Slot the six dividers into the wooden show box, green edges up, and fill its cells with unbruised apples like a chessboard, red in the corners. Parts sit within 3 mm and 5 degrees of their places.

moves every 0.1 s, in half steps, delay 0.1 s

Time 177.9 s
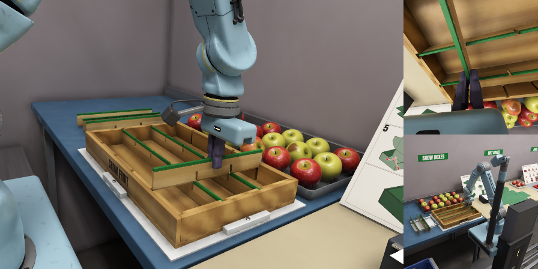C519 R505561377498600498441500581004e474440350

R499530499503500497500
R499530499
R499524499
R500518500
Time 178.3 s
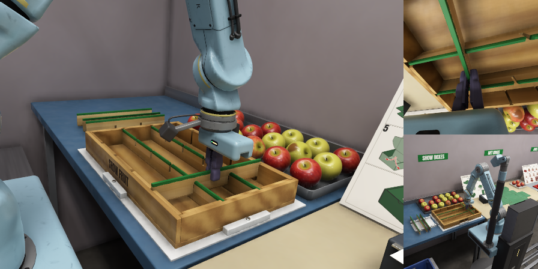C519 R505567377500600500441500581004e477443353

hold
hold
R500502500500500500510
hold
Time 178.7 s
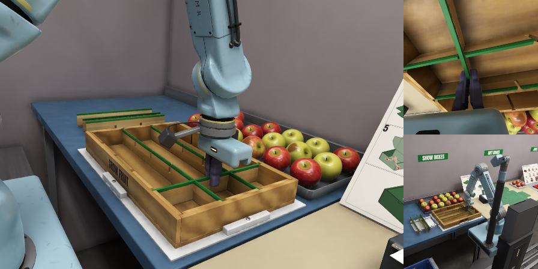C519 R505569377500600500441500581004e478444354

hold
hold
hold
hold
R497486503
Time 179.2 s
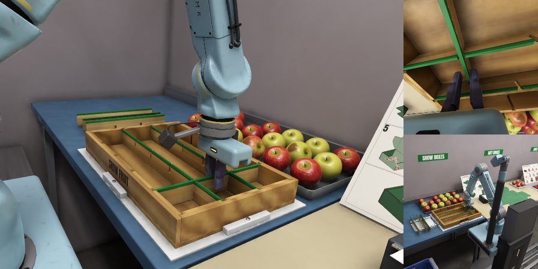C519 R505569377500600500441500581016e478444354

R494466508
R485444522
R477434537
R461454561
